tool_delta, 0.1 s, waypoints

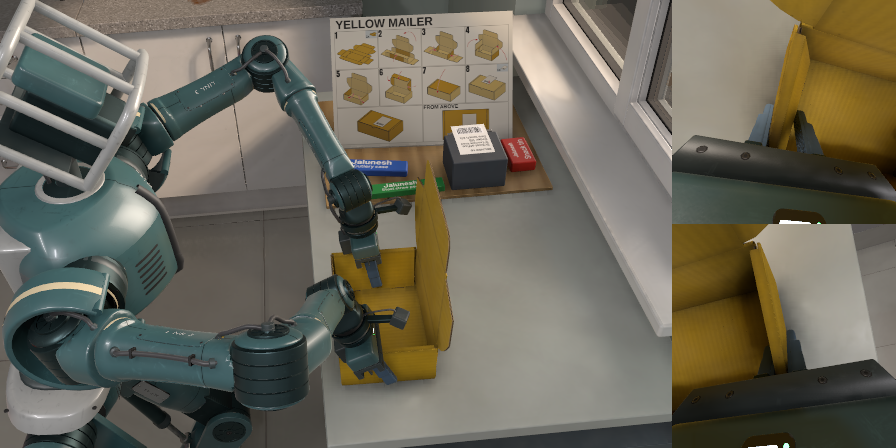R 40 1035 836, 43 90 3, 6 0 -100, 9. L 26 1027 1071, 19 98 1, 7 -1 -100, 30. Base. Camera 1056, -3 64 77, 100 5 0

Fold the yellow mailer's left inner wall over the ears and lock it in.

R499500502500502500497 L499492508500500500494 B500500499
